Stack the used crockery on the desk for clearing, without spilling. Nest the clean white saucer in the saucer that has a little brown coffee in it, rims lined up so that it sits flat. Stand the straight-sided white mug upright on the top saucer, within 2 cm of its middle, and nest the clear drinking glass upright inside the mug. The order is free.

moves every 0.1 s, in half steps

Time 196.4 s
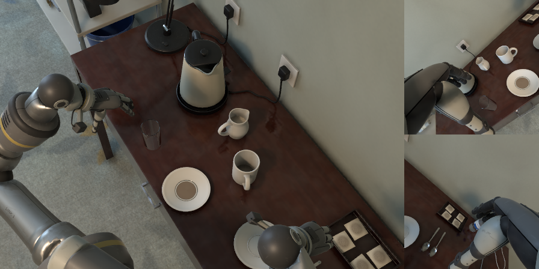C559 R556741330500600500584500554080t513490603i518589604m503590605r489590602l476588586e570716247 L450747409500600500415500447081t513510603i518411604m503411605r489410602l476412586e380758374

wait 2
Li501500500r500509501l500502501
Lm501500500r500536496l502520506
Li502500500m502500500r502553473l505545497
Lr502543457l506551473
L500500500r502519463l503531461
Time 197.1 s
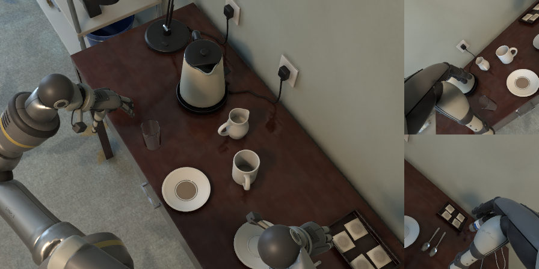C559 R556741330500600500584500554080t513490603i518589604m503590605r489590602l476588586e570716247 L450747409500600500415500447081t513510603i520411604m505411605r491464577l481458582e380758374

Ll501509471
Ll501500489
Li500501501r500499496l501500495
L507506498498496499500t500497501i500506501m500504500
L517518493496490501500t500493501i500510501m500507500
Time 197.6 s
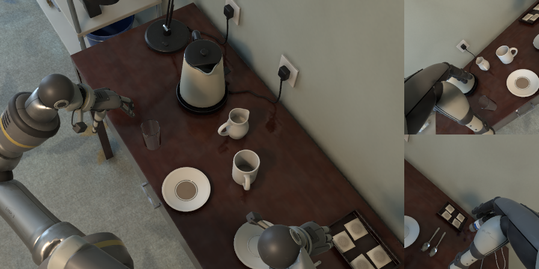C559 R556741330500600500584500554080t513490603i518589604m503590605r489590602l476588586e570716247 L451747408500600500416500446081t513510603i520414605m505411605r491466556l482467551e380758374

L536534487491480501500t500490501i500510500m500510500r500500499
L555552481489470502500t500489500i500507499m500511500
L570568475484460503500t500489500i500506499m500511500
L579578472482454502500t500489500i500508500m500511500
L584582469480450502500t500489500i500510500m500511500
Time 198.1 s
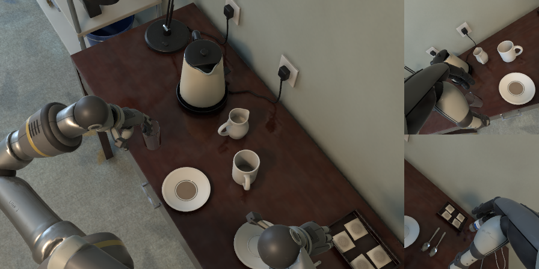C559 R556741330500600500584500554080t513490603i518589604m503590605r489590602l476588586e570716247 L463760404500599489432492427056t513495604i520427605m505426605r492466556l482467550e383755378

L585582468480450502500t500489500i500511500m500511500
L585582468480450502500t500496500i500504500m500504500
L584584469480450502500t500491499i500504499m500504499r500500499l500500499
L584584469478450501500t500501500i500502500m500502500r501500500l500499500
L584584469478450501500t500498500i500504500m500504500r501500500l500500501
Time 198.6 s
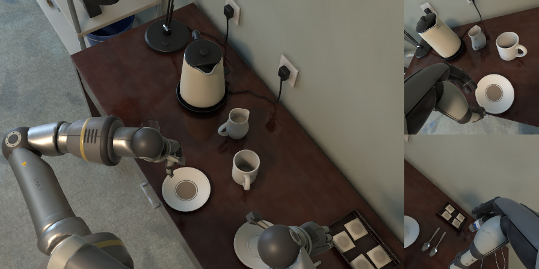C559 R556741330500600500584500554080t513490603i518589604m503590605r489590602l476588586e570716247 L489784394507595470475473407031t513482604i520438605m505438605r492466555l482467550e401748392

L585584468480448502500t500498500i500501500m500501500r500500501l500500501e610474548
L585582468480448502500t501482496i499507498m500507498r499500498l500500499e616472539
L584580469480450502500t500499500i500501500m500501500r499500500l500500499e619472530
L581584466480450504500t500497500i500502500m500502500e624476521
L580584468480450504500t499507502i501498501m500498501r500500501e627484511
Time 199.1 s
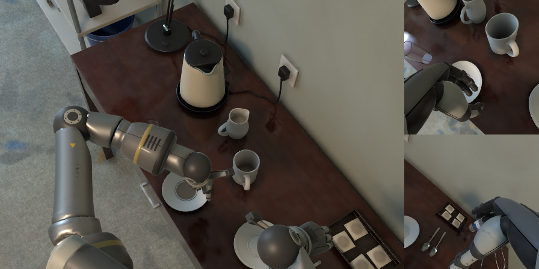C559 R556741330500600500584500554080t513490603i518589604m503590605r489590602l476588586e570716247 L509804386520590460515457411020t513475603i519443605m505443604r491466555l482467550e432741402

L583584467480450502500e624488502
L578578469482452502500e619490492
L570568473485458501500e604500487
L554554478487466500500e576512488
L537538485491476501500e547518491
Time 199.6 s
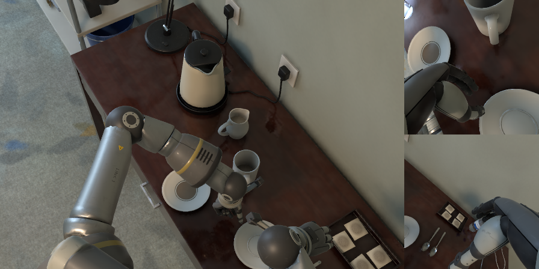C559 R556741330500600500584500554080t513490603i518589604m503590605r489590602l476588586e570716247 L531826377536583457552444435026t512480605i520441605m505442605r492466555l482467550e461740401

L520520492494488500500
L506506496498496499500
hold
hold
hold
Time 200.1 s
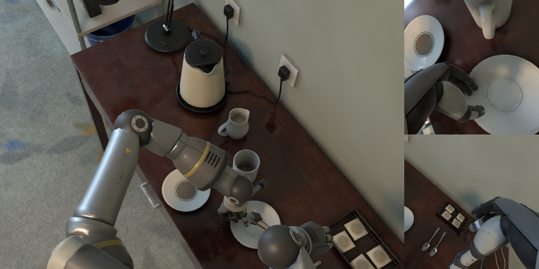C559 R556741330500600500584500554080t513490603i518589604m503590605r489590602l476588586e570716247 L534828376538582458555443439026t512480605i520441605m505442605r492466555l482467550e464742400

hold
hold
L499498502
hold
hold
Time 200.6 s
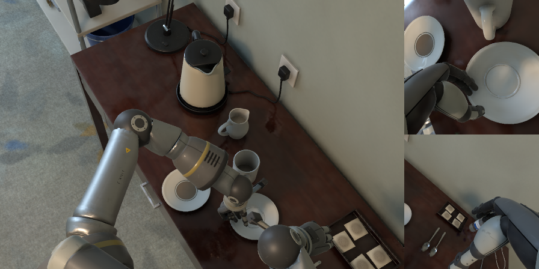C559 R556741330500600500584500554080t513490603i518589604m503590605r489590602l476588586e570716247 L534828376538582458555443439026t512480605i520441605m505442605r492466555l482467550e463742400

hold
L494500511500494500500
L488500523500486500500
L481500536500478500500e477490505
L479498544500472500500e477482505
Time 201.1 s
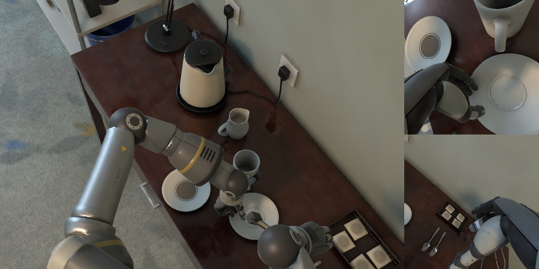C559 R556741330500600500584500554080t513490603i518589604m503590605r489590602l476588586e570716247 L531828382543582463562443446026t512480605i520441605m505442605r492466555l482467550e461741401

L477498549500468500500e473486506
L477498549500470500500
L480498540500476500500
L485498526500482500500
L493500515
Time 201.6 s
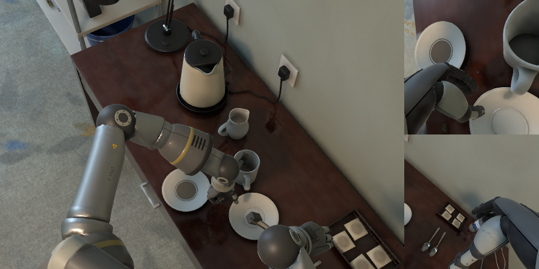C559 R556741330500600500584500554080t513490603i518589604m503590605r489590602l476588586e570716247 L526827393551582473572443462026t512480605i520441605m505442605r492466555l482467550e454740402

hold
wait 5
L503502499
hold
hold
hold
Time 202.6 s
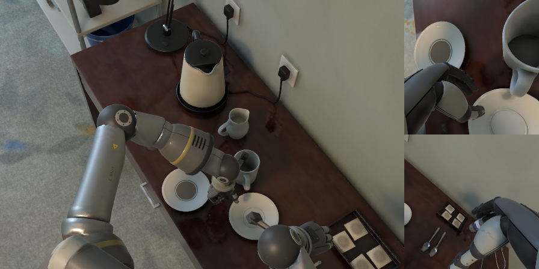C559 R556741330500600500584500554080t513490603i518589604m503590605r489590602l476588586e570716247 L527828393550582473572443462026t512480605i520441605m505442605r492466555l482467550e454740402

L501512498
L503524499
L505532497
L507532498e527500494
L510524495e530496493
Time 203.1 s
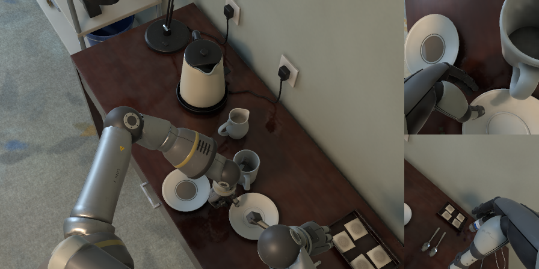C559 R556741330500600500584500554080t513490603i518589604m503590605r489590602l476588586e570716247 L528835392550582473572443462026t512480605i520441605m505441605r492466555l482467550e458741401

L515512492
L516508491
L518502491t500496500i500501500m500501500
L516500491t500493500i500505500m500505500
L513500494
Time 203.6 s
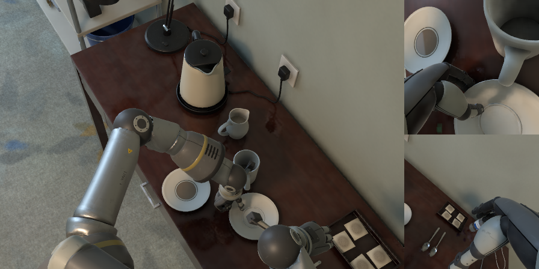C559 R556741330500600500584500554080t513490603i518589604m503590605r489590602l476588586e570716247 L532836390550582473572443462019t512475605i520444605m505444605r492466555l482467550e463741400

L508500496t500494500i500505500m500505500
Lt500495500i500505500m501500500
Lt500495500i500505500m500499500
Lt500494500i500501500
Lt500494500
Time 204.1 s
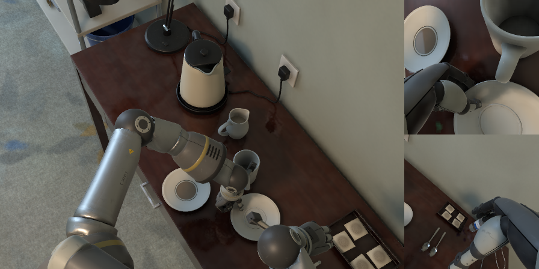C559 R556741330500600500584500554080t513490603i518589604m503590605r489590602l476588586e570716247 L533836389551582473572443462008t512467605i520449606m505445605r492466555l482467550e464741400

Li500502500m500501500
Lt501492496i499507498m500505498r500500499
Lt503482491i498512496m500510496r500500498l500500498
Lt504473483i497517493m499514493r500500497l501500498
Lt504473483i497517493m499512494
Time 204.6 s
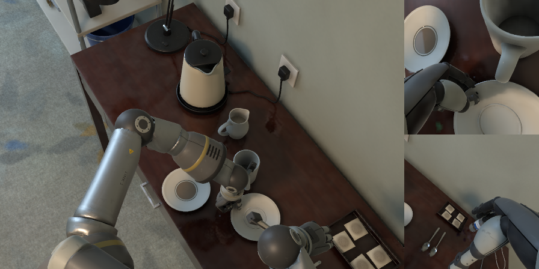C559 R556741330500600500584500554080t513490603i518589604m503590605r489590602l476588586e570716247 L533836389551582473572443462000t513461603i521451605m505450604r492466553l482467548e464741400

L497500501495500490500i496517492m499513494r500500498l501499498
L497500503490500480500r500500498
L495498503486500474500r500500498l500500498e452506511
L496496501484500471500r500500498l500500498e453500509
L495494503483500469500e451500509
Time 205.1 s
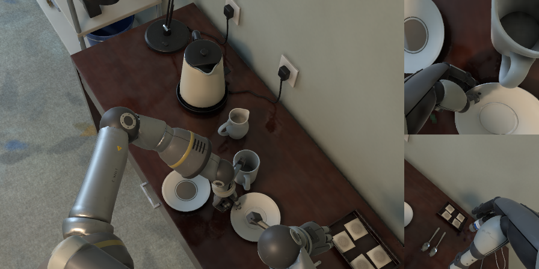C559 R556741330500600500584500554080t513490603i518589604m503590605r489590602l476588586e570716247 L533835390564569466561427468000t514461602i525454604m505451604r492466550l482467545e455742402

L495494503482500466500r500500498l500500498e451504507
L497492503482500466500
L497488501484500467500e454512504
L497480501486500472500r500499499l500499499e457506502
L499470502489500477500e460502501
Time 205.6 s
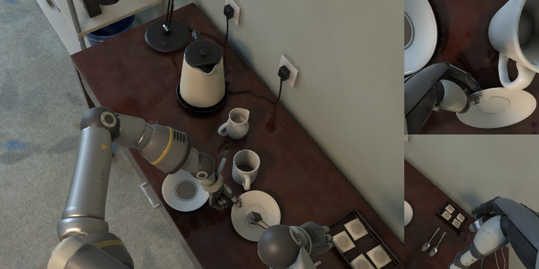C559 R556741330500600500584500554080t513490603i518589604m503590605r489590602l476588586e570716247 L532830390581540457535408481000t512462603i524456604m505451603r492466548l482466543e443744403

L499466502491500484500t505472483e466500499
L500468500493500489500
L500480500t506471482r500499499l500499500
L500494500499500497500
L500500500
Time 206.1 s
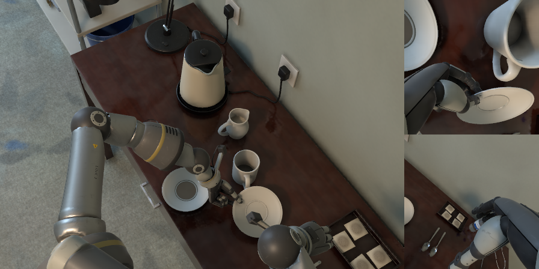C559 R556741330500600500584500554080t513490603i518589604m503590605r489590602l476588586e570716247 L532825390583533456529406485000t513463603i524456603m505451603r492465547l482465543e438744403

hold
hold
hold
L483500494t506471482i493514494r499499500
L464500488497500501500
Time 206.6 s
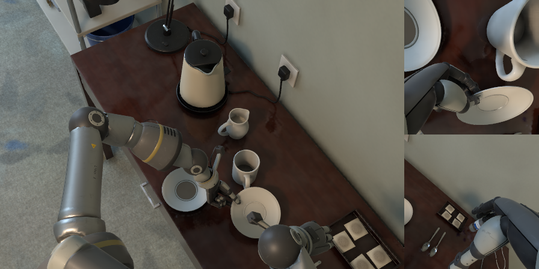C559 R556741330500600500584500554080t513490603i518589604m503590605r489590602l476588586e570716247 L531825389584533456529406485000t513462603i522455604m505451603r492465547l482465543e436744403

L437498479496500501500
L417496476493500502500i500513494m500511494
L404496491491500501500
L403496512491500501500
L410498535490500503500
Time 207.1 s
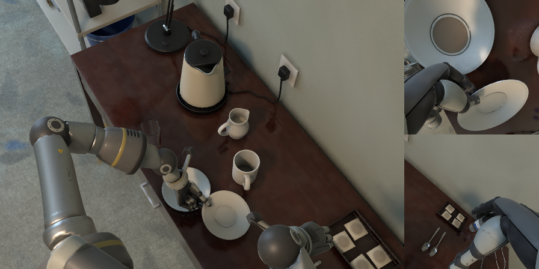C559 R556741330500600500584500554080t513490603i518589604m503590605r489590602l476588586e570716247 L510824387583532454531405491000t513463603i517453605m505452603r491464547l482465543e413748398

L418496555492500504500
L424496567493502502500
L426498570493502502500
L430498569493500502500
L434496564493500502500t504471482i500515493m499509495
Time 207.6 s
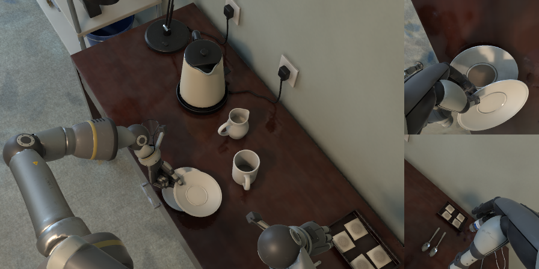C559 R556741330500600500584500554080t513490603i518589604m503590605r489590602l476588586e570716247 L489824403582531452534406497000t513463603i517453605m506452603r491464547l482465543e397754390

L449496550493500502500
L465498535
L483500518m499511494
hold
hold
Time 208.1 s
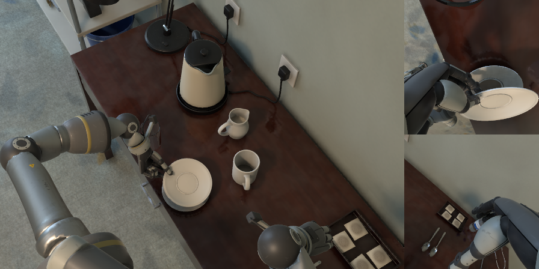C559 R556741330500600500584500554080t513490603i518589604m503590605r489590602l476588586e570716247 L480823411582530451535406500000t513463603i524456604m506451603r491464547l482465543e395756388

hold
L499508497497500501500
L497516495494500504500
L497520495497500508500
L499518496502502511500t503477488i494510496m499509496
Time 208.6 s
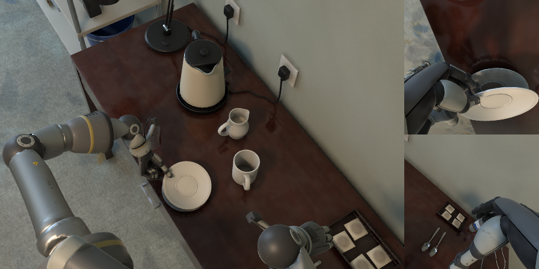C559 R556741330500600500584500554080t513490603i518589604m503590605r489590602l476588586e570716247 L480826411581532450538407501000t513463603i524456604m506451603r491464547l482465543e397755389

L499514496514504515500t501492497i498503499m500503499
L501510496523504518500t500501500i501500500m500499500
L501504496527504520500i501500500
L503500499527504520500i501500500m500498500
L503498499527504520500t500500499i500500499
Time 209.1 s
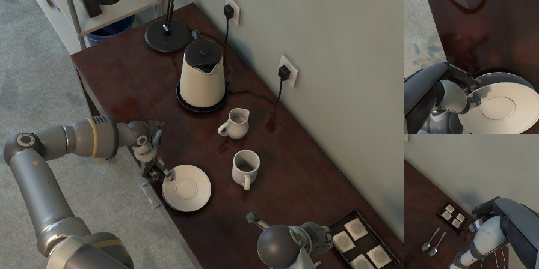C559 R556741330500600500584500554080t513490603i518589604m503590605r489590602l476588586e570716247 L480829410570556457554418481001t514465604i525453605m506450603r491464547l482465543e397754390

L505498497526502522500t500504500i500498499m500496500r500500501l500500501
L506500496526502524500t499505500i499497499m500497500
L506502496523502525500i499497499m500499500
L503502497519500524500t500501500m500501500
L503502499515500518500m500502500
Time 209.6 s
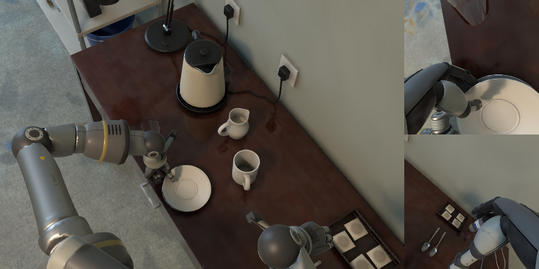C559 R556741330500600500584500554080t513490603i518589604m503590605r489590602l476588586e570716247 L481830410557576469568435465009t513469604i525449604m506447603r491464548l481465544e402751393

L503500499509500511500i499501500m500502500
Li499502500m500502500
hold
Li500502500m500502500
L500500500i500502500
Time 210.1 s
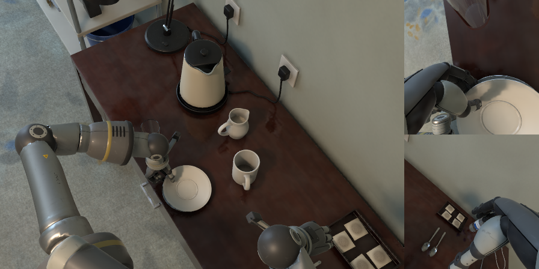C559 R556741330500600500584500554080t513490603i518589604m503590605r489590602l476588586e570716247 L481831410553580472571440463007t513469603i524449604m506449604r491464548l481465544e404750394

L497500501
L492500504i500502499
L487500506m499501499
L485500508
L485500508
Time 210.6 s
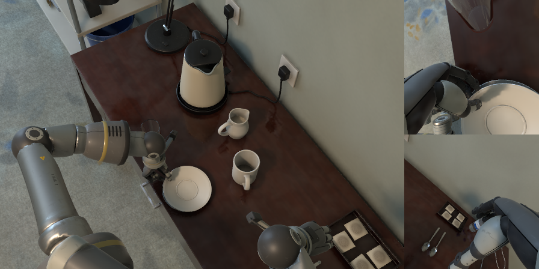C559 R556741330500600500584500554080t513490603i518589604m503590605r489590602l476588586e570716247 L479831411553580472571440463006t513469604i525451603m506450603r491464548l481465544e402751393

L484500509i499501500
L482496509m501500500
L480488510t500502500i499499501m500499501r500501501l500501501
L479480512t500504500i498498501r500500501l501502503
L481478513t499504501i498497502m500499502r500502503
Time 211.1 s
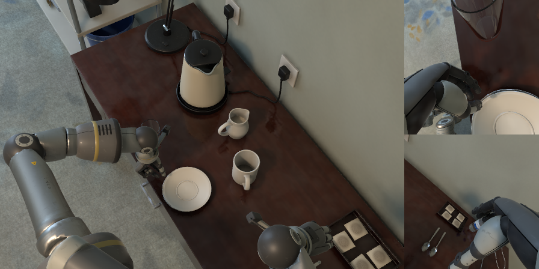C559 R556741330500600500584500554080t513490603i518589604m503590605r489590602l476588586e570716247 L473828414553580472571440463009t513471604i523450604m505449604r491465549l482466546e397754390

L485482508i498498501m500499501r500502503l500500502
L492490504i498499501m500499501r500501503l500500502
L497496501r500501503
Lr500500502
Lr500500502l500500501
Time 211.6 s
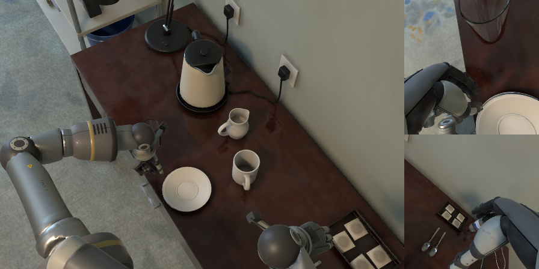C559 R556741330500600500584500554080t513490603i518589604m503590605r489590602l476588586e570716247 L472826415553580472571440463013t512473605i521448606m506448605r491467554l482466548e395756388

Lt500501500i499499500
Lt500507502i500491502m500495501r500500503
Lt500519502i499478502m500484502r500501517l502504508
Lt500530500i499469499m499477502r498483540l501497528
Lt500529497i497474497m498469499r498454544l497473540
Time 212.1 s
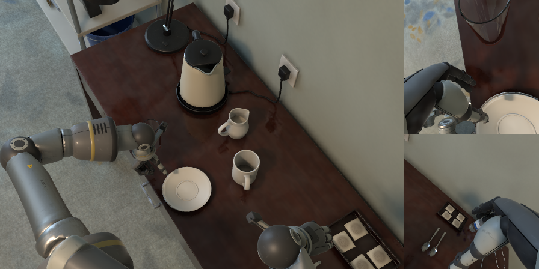C559 R556741330500600500584500554080t513490603i518589604m503590605r489590602l476588586e570716247 L472826415553580472571440463059t512497606i519421607m505429608r491461586l482469569e395756388

Lt501520496i498484496r498445527l494446528
Lm499487498l494451508
Lt500504499r500483498
Lt500501500i500499500r500494499l499491495
hold
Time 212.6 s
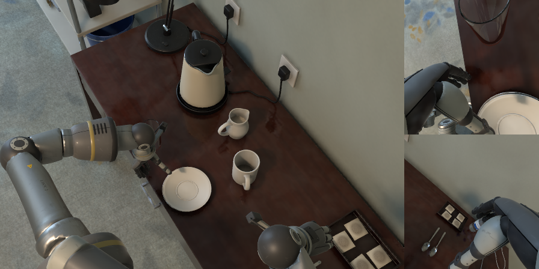C559 R556741330500600500584500554080t513490603i518589604m503590605r489590602l476588586e570716247 L472826415553580472571440463081t513511603i518410604m504411606r489411602l477416588e395756388

hold
L515490501504514499500
L531480502511528499500
L546468503516540501500
L554462503519548500500
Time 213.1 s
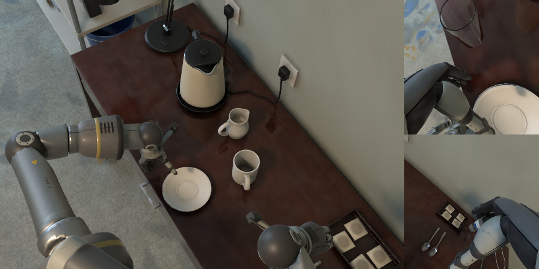C559 R556741330500600500584500554080t513490603i518589604m503590605r489590602l476588586e570716247 L477822415547582469563443447081t513510603i518411604m504411606r489410602l477415588e398753391

L560460503519552500500
L560460503521554501500
L561460502521554501500e538478517
L559460501521554501500e537484515
L561464502521552501500
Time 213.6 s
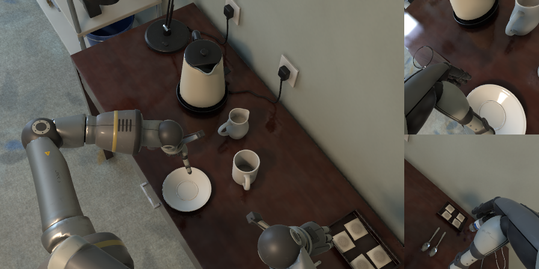C559 R556741330500600500584500554080t513490603i518589604m503590605r489590602l476588586e570716247 L494811416528590466524459412081t513510603i518411604m504411606r489410602l477415588e409747396

L563466502521552501500
L563472502519554500500
L563480502519554500500
L564486503522552499500
L565490501522552499500
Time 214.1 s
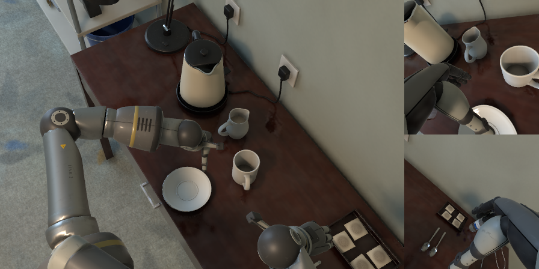C559 R556741330500600500584500554080t513490603i518589604m503590605r489590602l476588586e570716247 L509805417513595472482475405081t513510603i518411604m504411606r489410602l477415588e421741400

L566496499519552500500
L567502502519552500500
L569508502521554501500
L570512500521554501500e553496505
L570512500522552499500
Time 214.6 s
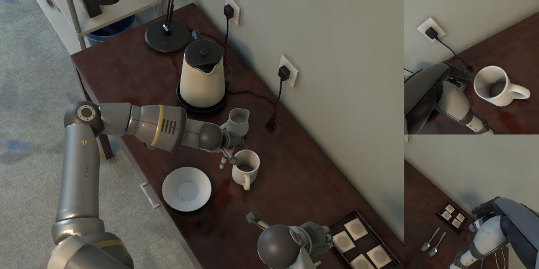C559 R556741330500600500584500554080t513490603i518589604m503590605r489590602l476588586e570716247 L529806417501599489434492425081t513510603i518411604m504411606r489410602l477415587e435737402

L565512501520550498500
L555510500517544499500
L540508499513532500500
L522504499506518500500
hold
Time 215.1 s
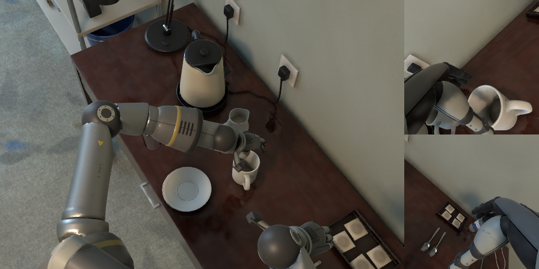C559 R556741330500600500584500554080t513490603i518589604m503590605r489590602l476588586e570716247 L540808418500600500415500447081t513510603i518411604m504411606r489410602l477415587e446736402

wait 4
L499500502
hold
hold
hold
L500516500
L499534502
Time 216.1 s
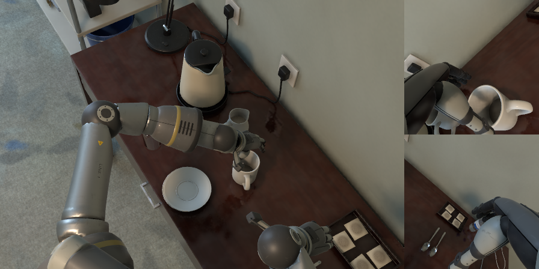C559 R556741330500600500584500554080t513490603i518589604m503590605r489590602l476588586e570716247 L539809418500600500415500447081t513510603i518411604m504411606r489410602l477415587e446737402

L499544502
L500544500t500499501i500502501m500501500r500502500l500503501
L501540498t500495501i500505501m500505499r500505500l500505503
L500536500t500492501i500508501m500508500r500508500l500505502
L500522500t500492501m500510500r500510500l500503501
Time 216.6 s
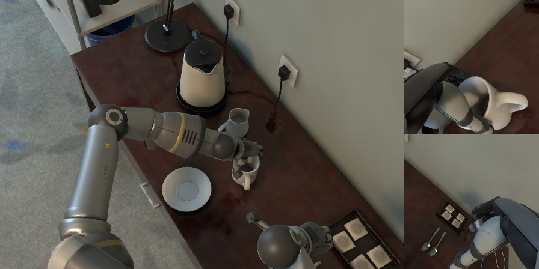C559 R556741330500600500584500554080t513490603i518589604m503590605r489590602l476588586e570716247 L540820418500600500415500447079t513506604i518415605m504416605r489415602l477421590e449741402

Lt500498500i500499500m500505500r500505500
Lt500485502i500506501m500503500r500503500l500499500
Lt501470501i499516502m500507500r500503500
Lt501459498i499523502m500511500r501505500
hold
Lm500512500r501506500
L497504501
